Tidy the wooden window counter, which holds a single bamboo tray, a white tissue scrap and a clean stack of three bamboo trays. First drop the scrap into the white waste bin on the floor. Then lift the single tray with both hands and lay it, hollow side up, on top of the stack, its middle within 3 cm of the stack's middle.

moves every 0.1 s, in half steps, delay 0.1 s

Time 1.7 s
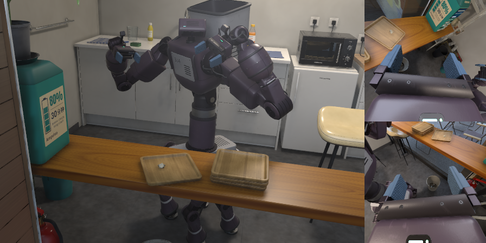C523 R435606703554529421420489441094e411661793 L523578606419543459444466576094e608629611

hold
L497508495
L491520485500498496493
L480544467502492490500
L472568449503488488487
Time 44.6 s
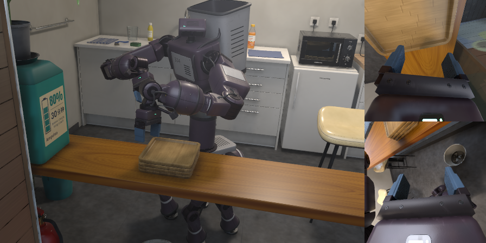C523 R463635639527570434415550519081e403628738 L470644551498599487453488413091e551622588

L448522531513462485500e436476499
L467518520508474489500e456484501
L479510512504484494500e474492501
L492504506502492499500e489496501
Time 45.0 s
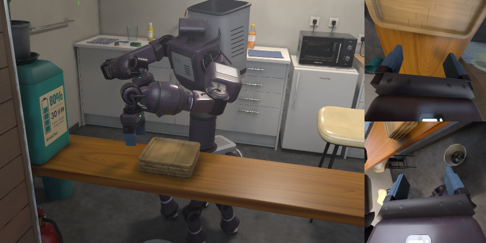C523 R463635639527570434415550519081e403628738 L460649557510599497476499403092e536618588

hold
L500500500
hold
hold
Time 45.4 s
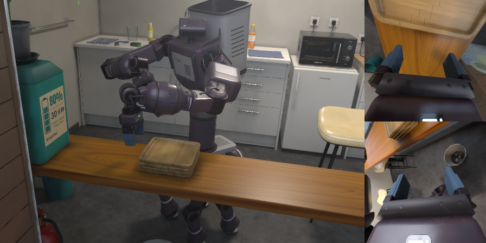C523 R463635639527570434415550519081e403627738 L459649558510599497478500402092e535617588

hold
L502510499
L504524498
L505544497
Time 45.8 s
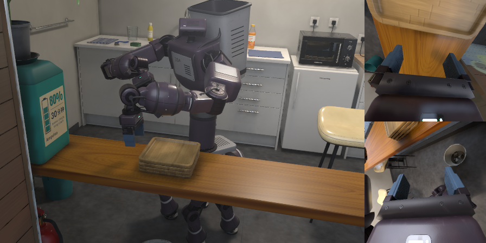C523 R463635639527570434415550519081e403627738 L459651558510599497478500402092e535618588

L505558497
L508568498
L508568498
L516548497
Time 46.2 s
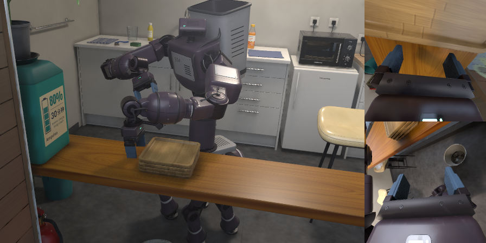C523 R463635639527570434415550519081e403627738 L461663557510599498478500402092e537623589

L523522493
L530504493
L534502493
L546502489
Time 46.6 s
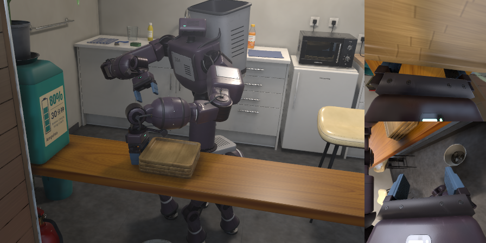C523 R463635639527570434415550519081e403627738 L465668556509600497478500402092e541625589

L559500485
L566500484
L562500486
L562500486
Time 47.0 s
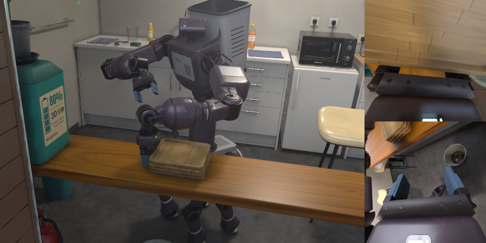C523 R463635639527570434415550519081e403627738 L477668554509600497478499402092e551623588

L564500485
L564500485
L564500485
L562500486
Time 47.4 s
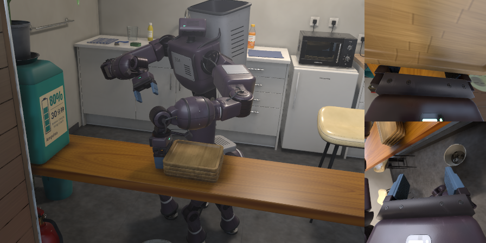C523 R463635639527570434415550519081e403627738 L490668551510600497478500402092e562619589

L560500487
L562502486
L564500485
L564502485e541464507
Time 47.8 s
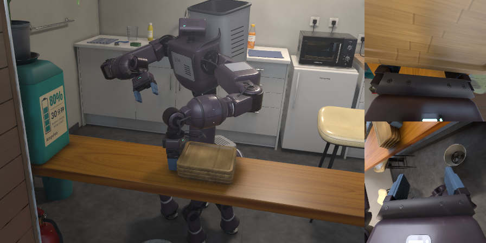C523 R463635639527570434415550519081e403627738 L502668548509600497478499402092e572614590

L564500485
L562500486
L564498485
L564500485
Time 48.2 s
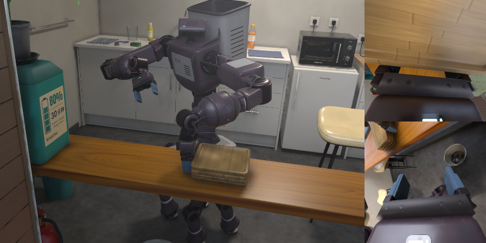C523 R463635639527570434415550519081e403628738 L514668545509600497478500402092e581607592

L562500486
L556502487
L550502490
L536500492
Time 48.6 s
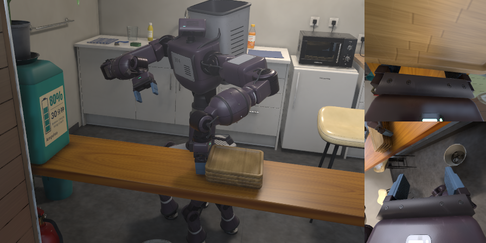C523 R463635639527570434415550519081e403628738 L526668542509600498478500402092e587599594

L524500495
L512500497
L504500498
L496498500
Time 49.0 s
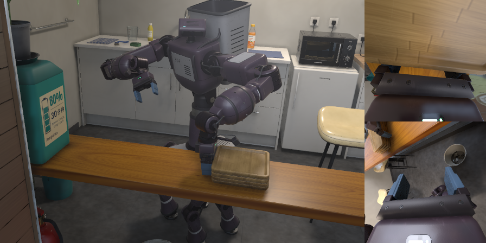C523 R463635639527570434415550519081e403628738 L530668541510599497478500402092e589595595

L490494502
L480480505
L474464506
L478438506
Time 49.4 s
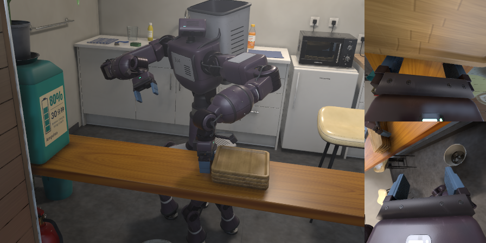C523 R463635639527570434415550519081e403628738 L527665542510599497478500402092e588595595

L487418510
L494416529500498500500
L494430549
L491446562e471358538
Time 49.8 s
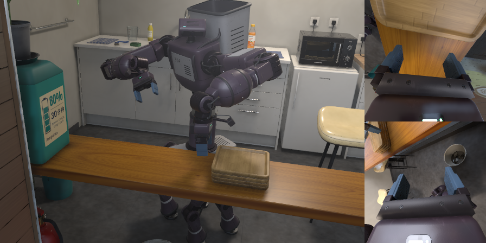C523 R463635639527570434415550519081e403628738 L525649547510599497479499402092e588583597

L492458568e473380541
L497470555
L501482535
L500494518
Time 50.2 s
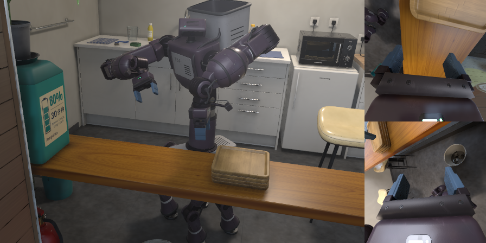C523 R463635639527570434415550519081e403628738 L524641559510599497479500402092e583557605

hold
hold
L500498500
hold
hold
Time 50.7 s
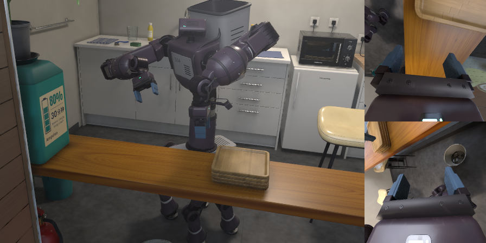C523 R463635639527570434415550519081e403628738 L524640561510599498479500402092e582555606

hold
hold
hold
hold
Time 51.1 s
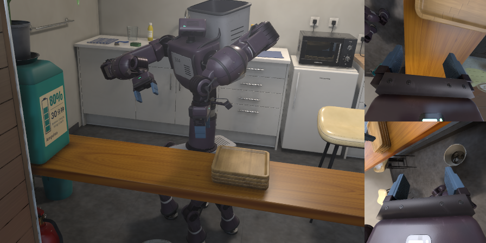C523 R463635639527570434415550519081e403628738 L524640561510599498479500402092e582555606

hold
hold
hold
hold
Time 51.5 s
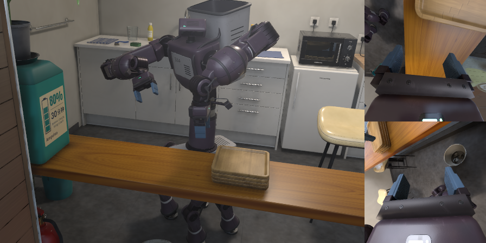C523 R463635639527570434415550519081e403628738 L524640561510599498479500402092e582555606

done
